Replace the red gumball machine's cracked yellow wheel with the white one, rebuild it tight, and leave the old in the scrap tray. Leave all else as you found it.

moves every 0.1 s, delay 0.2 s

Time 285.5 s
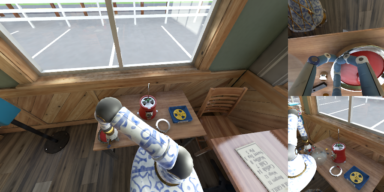C549 R435715319500600500413500549001t500494641i506507634m494508633e464578301 E493549

Rt500525482
Rt500525482m503491497
Ri496490496
Rt500523482
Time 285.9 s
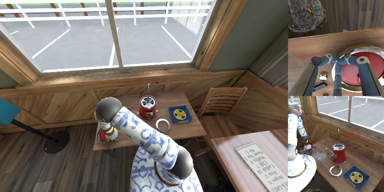C549 R435714319500600500413500549002t500497642i506511634m494511634e464578301 E493549

Rm503489496
Ri497490496
R500498500
R500492500
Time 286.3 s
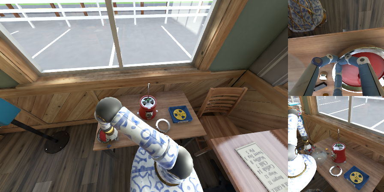C549 R435714319500600500413500549002t500498642i506512635m494512634e464578301 E493549

R500483500
R500475501
R500475500
R500480500
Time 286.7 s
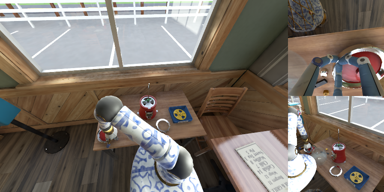C549 R435710319500600500413500549003t500499642i506512635m494513635e465575300 E493549

R500487500
hold
hold
hold
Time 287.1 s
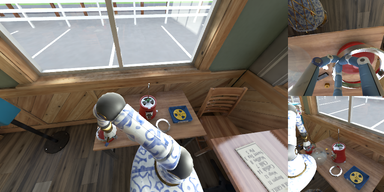C549 R435702319500600500413500549003t500499642i506512635m494513635e469569298 E493549

hold
R500490500
R501478500
R503464502501501501500
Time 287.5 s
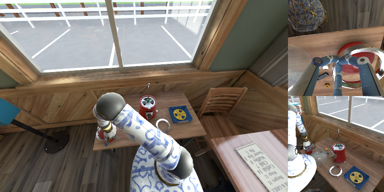C549 R435702319500600500413500549003t500499642i506512635m494513635e469569298 E493549

R507454504501502500500
R512450508501503500500
R516449511500504500500
R521450514500506500500
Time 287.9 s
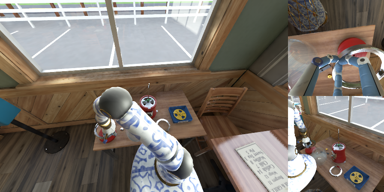C549 R437685320500600501414500551003t500499642i506512635m494513635e476559295 E493549

R524452517500508500500
R528455518500509500500
R530457520500509500500
R531459521500510500500
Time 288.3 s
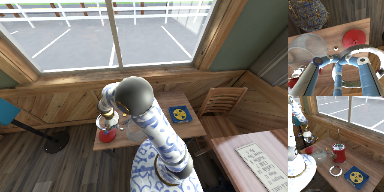C549 R446664326500600500419499559003t500499642i506512635m494513635e491546290 E493549

R532460522500511500500
R533460522500511499500
R533460522501511499500
R533460522501512500500
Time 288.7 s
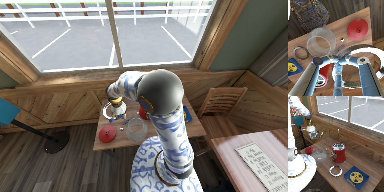C549 R460646335499600500429499571003t500499642i506512635m494513635e505539286 E493549

R533460523500512500500
R533461523500512500500
R533461523501512500500
R533460522501512499500
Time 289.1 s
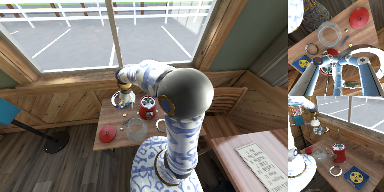C549 R475629344499600500443500582003t500499642i506512635m494513635e515535282 E493549

R532460522500512499500
R533463523500512500500
R533467523501511500500
R531480521501510500500
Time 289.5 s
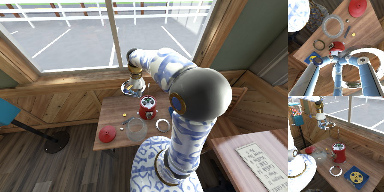C549 R489612353500600500459500591003t500499642i506512635m494513635e521534280 E493549

R528496518500509500500
R523514515500508499500
R520529513501507499500
R515542510501505500500
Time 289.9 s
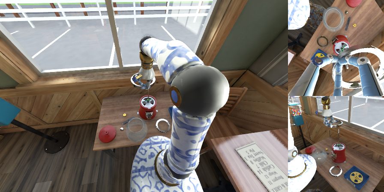C549 R501605361499600500471500596003t500499642i506512635m494513635e522534283 E493549

R511550507501504500500
R508553505e488506516
R505554503501501500500
R503554502501501500500
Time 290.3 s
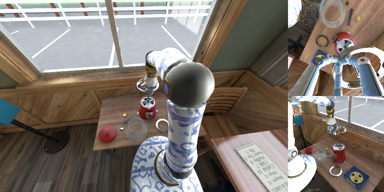C549 R508626366500600500480500598003t500499642i506512635m494513635e519536289 E493549

R503554501
R501550500
R500544499
R500532499
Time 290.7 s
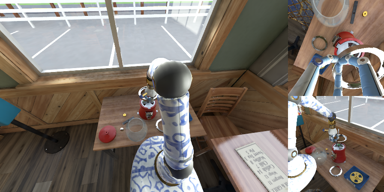C549 R510650367500600499481500598003t500499642i506512635m494513635e514541299 E493549

R500520500
R500508500
hold
R500499499
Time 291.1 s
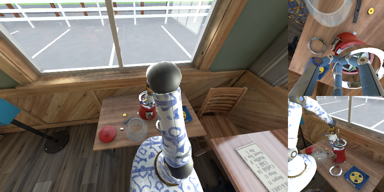C549 R510663367500600500481500598003t500499642i506512635m494513635e511545306 E493549

hold
R500500500
R499507501500501500500
R499513501499501499500
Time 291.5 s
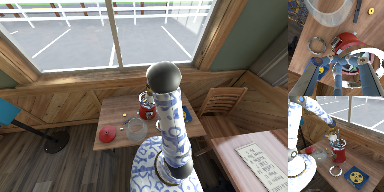C549 R510663367500600500481500598003t500499642i506512635m494513635e511545307 E493549

R500515500499500499500
R500513499
R501507496
R502502493
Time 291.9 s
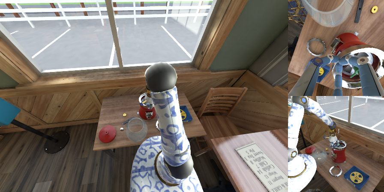C549 R510668367501600498481502598003t500499642i506512635m494513635e509548310 E493549

R501499495
hold
hold
R501499497
R501501497
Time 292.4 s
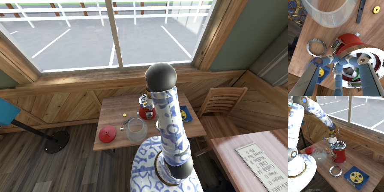C549 R510670366501600499481502598003t500500641i506513635m494514635e509548310 E493549

R501502497501500500500
R501502497502500500500
R501503497503500501500
R500503497
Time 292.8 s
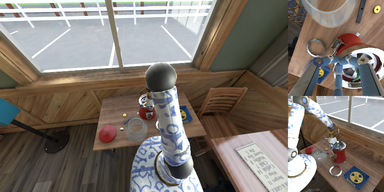C549 R510671365501600499481501598004t500500641i506513635m494514635e509548310 E493549

R501503498502500500500
R501503498502500500500
R500503498502500500500
R500503498
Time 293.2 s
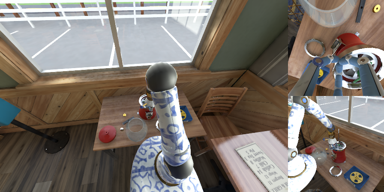C549 R510673365500600502481498598004t500500641i506513635m494514635e510548310 E493549

R500503498
R501503498
R500499499
hold
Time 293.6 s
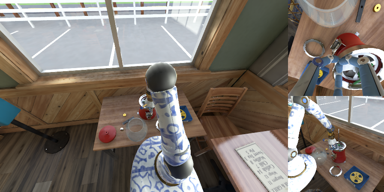C549 R510674365500600504481496598004t500500641i506513635m494514634e509548311 E493549

hold
R501499499
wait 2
Rt500493504
Rt500481505
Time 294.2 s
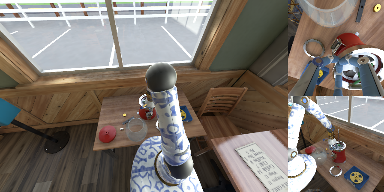C549 R510674365500600504481496598004t500500641i506513635m494514634e509548311 E493549

Rt500485502
Rt500485502
Rt500485500
Rt500484501
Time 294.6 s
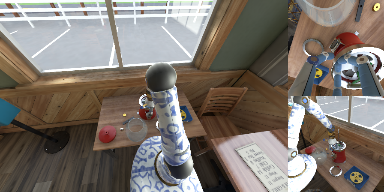C549 R510674366500600504481496598009t500485645i506509635m494510634e510549311 E493549

Rt500483500i496491495m504492496
Rt500488500
hold
hold
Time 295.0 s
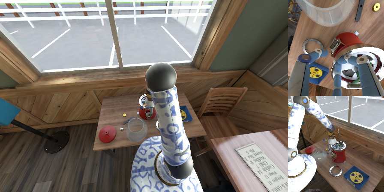C549 R510674366500600504481496598022t500466646i506509635m494510634e509549311 E493549

R501499494
hold
R501499495
R500499500500500501500
R499497505
R499491507
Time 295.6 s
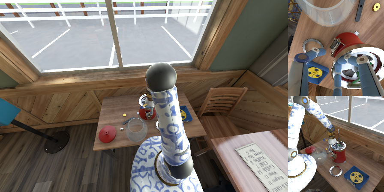C549 R510674366500600504481496598025t500461646i506509635m494510634e509549311 E493549

R499485507t500503498
R499483505500500500500t500505498
R500489502t500505497
Rt500505497
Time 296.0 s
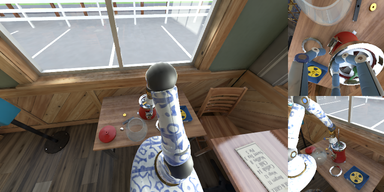C549 R509670369499600504481496598018t500462645i506502633m494502632e510548311 E493549

Rt500504497
hold
R500497501
R499494501t500501499
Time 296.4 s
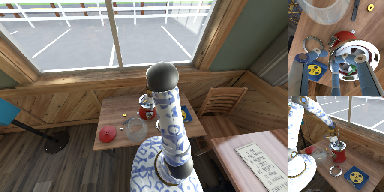C549 R509667370499600504481496598013t500468642i506502633m494502632e510547310 E493549

R499495501
hold
hold
R500490499500497500500t500506498i501502499m498502500
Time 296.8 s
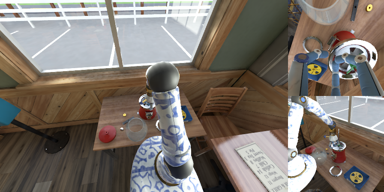C549 R509666370499600504481496598012t500470640i506502633m494502632e510547309 E493549

R498479498500493500500t500511493i510508500m490507501
R495474494500489500500t500505493i514510500m485510500
R492476489499486500500t500495495i517511501m482511501
R489483485499484500500t500487501i517510504m483510504
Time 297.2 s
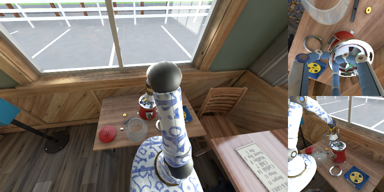C549 R509661370499600504476496597012t500475638i508504632m492504632e512545306 E493549

R487490483499483499500t500486508i517510511m483510511
R485496482499482499500t500484513i516510513m484509513
R485500481499481500500t500484511i517510510m484510510
R486501482500481500500t500482505i516509504m484509504
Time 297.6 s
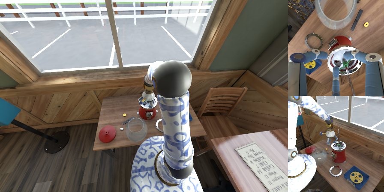C549 R504653364499600503454497589050t500467636i528516637m471516637e514541299 E493549

R487501483500481500500t500482501i516509501m484509501
R486502483499481500500t500481500i516509500m484509500
R486502482499481500500t500480500i516510500m484509500
R487501482499481500500t500482500i516509500m484509500
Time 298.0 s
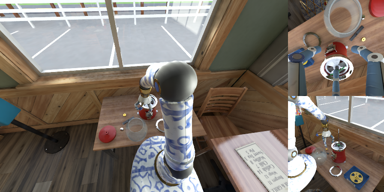C549 R498654356498600502431497572094t500446647i548528647m452528647e515539294 E493549

R487501483499481499500
R487502483500481499500t500492500
R487502484500481500500t500496500
R487503483499482500500t500499500
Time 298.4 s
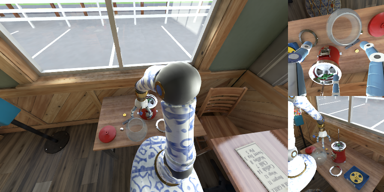C549 R492655348499600501413499549139t500423647i568539647m432539647e515538292 E493549

R486505483499481500500
R487509483500481500500
R489514484500482500500
R491523487500483500500
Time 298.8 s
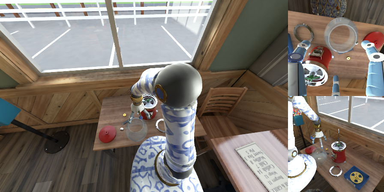C549 R486656341499600500402499522142t500420647i569540647m431540647e514537290 E493549

R493528492500485499500
R496526496500490499500
R499520498500496500500
R501510499
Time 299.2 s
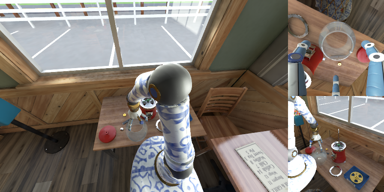C549 R481666335500600500400500496142t500420647i569540647m431540647e510539293 E493549

hold
hold
hold
R500506500
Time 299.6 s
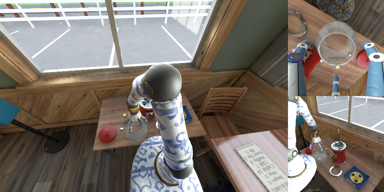C549 R481671335500600500400500492142t500420647i569540647m431540647e508541297 E493549

R500512499
R499516499
R499518499499499501500
R500516499
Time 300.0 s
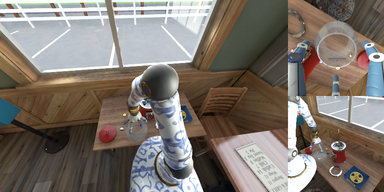C549 R481675335500600500400500492142t500420647i569540647m431540647e506543299 E493549

R501512500500500500500
R500506499
hold
hold
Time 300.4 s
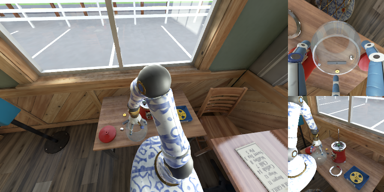C549 R481681334500600499400500492142t500420647i569540647m431540647e504546304 E493549

hold
Rt500506500i495497500m505498500
Rt500511500i490495500m510495500
Rt500511500i490494500m510495500
Rt500509500i491495500m509495500
Rt500506500i491494500m509494500
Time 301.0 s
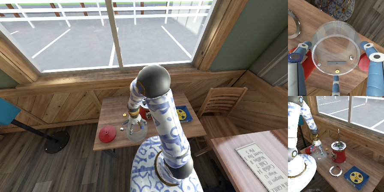C549 R481681334500600500400500492132t500426647i564537647m436537647e503546304 E493549

Rt500493500i501501500m509494500
Rt500500501i492496501m506496501
Rt500514502i477487501m520489501
Rt500529501i462478497m535481497
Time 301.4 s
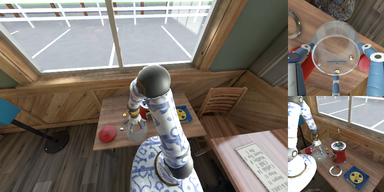C549 R481681334500600500400500492119t500431647i559534646m443532647e503546304 E493549

Rt500529501i459477496m539479495
Ri459477495
Rm538480495
Rm538481495
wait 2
R501492500
R501483500501500500500e505491486
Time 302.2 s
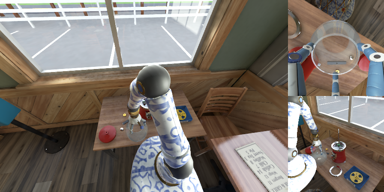C549 R481681334500600500400500492115t500431648i558532647m445530647e503546304 E493549

R501471500e511485477
R502459499e519482472
R506451500500501500500e526481467
R509447500500503500500
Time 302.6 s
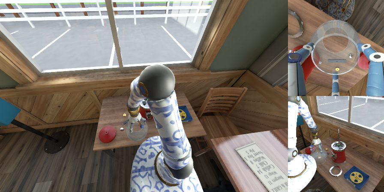C549 R481676334500600500400500492115t500431648i558532647m445530647e506543298 E493549

R512446500500503500500
R514447499500504500500
R517448499499505500500i459478495m539482494
R520448500499506500500
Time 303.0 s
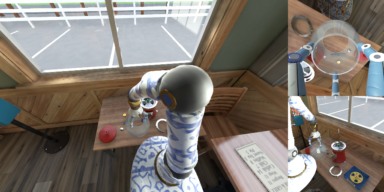C549 R484655334500600501400500495115t500431648i558533647m445530647e518535283 E493549

R522450501500506499500
R522451502500507499500
R521450507500508500500
R519449513500508500500
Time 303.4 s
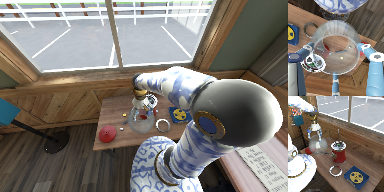C549 R492632333499600500400499502115t500432648i558533647m445530647e529532269 E493549

R516451519499508499500
R514453524499507499500
R511455529500507500500
R509457531500506500500
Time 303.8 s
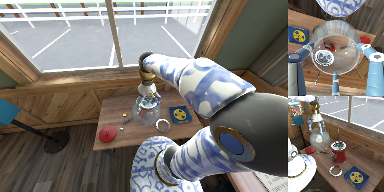C549 R501608338499600500401499515115t500432648i558533647m445530647e532532264 E493549

R506459535500505499500
R504461538500504500500
R504464540501504500500
R503469542501504500500m539483495
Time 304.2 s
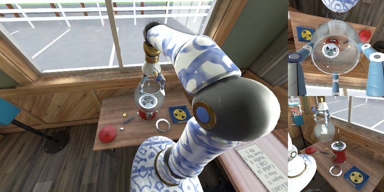C549 R506589352500600500403500524115t500432648i558533647m445530647e528532274 E493549

R502480542501503500500
R502493540501502500500
R502508533501502500500
R501522528501502500500
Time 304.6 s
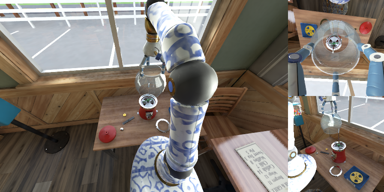C549 R507576369500600500405500530115t500432648i558533647m446530647e521537293 E493549

R501536522
R501546517501501500500
R500551511i458479495
R500551507e495501501
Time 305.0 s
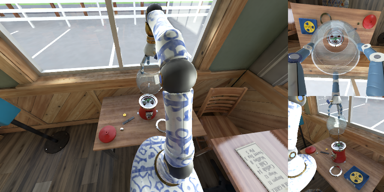C549 R508586382500600500405500532115t500432648i558533647m446530647e519542304 E493549

R500552504
R500552502
R500547501
R500541500
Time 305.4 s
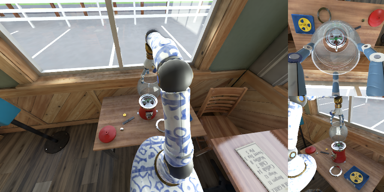C549 R508609387500600500405500533115t500432648i557533647m445530647e517543306 E493549

R500529499
R500518498
R500507499m540483494
R500501500
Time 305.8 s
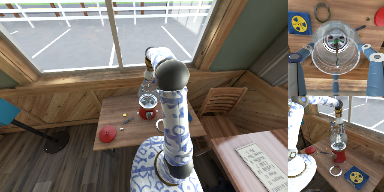C549 R508627387500600500405500532115t500432648i557533647m445530647e517545308 E493549

hold
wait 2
R499499500
R498500501499501500500
R498501501
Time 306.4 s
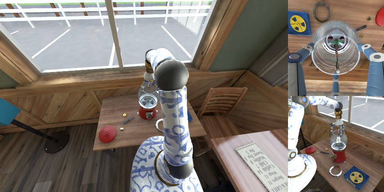C549 R508630387500600501405500532115t500432648i557533647m445531647e516545309 E493549

R499501501
R499502501
R500503500
R500504500
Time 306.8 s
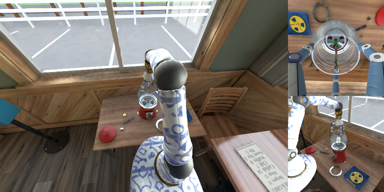C549 R507631387500600500406500533115t500432648i557533647m445531647e516546310 E493549

R500504500
R500504500i458479495m541484494
R500503499
R501504499
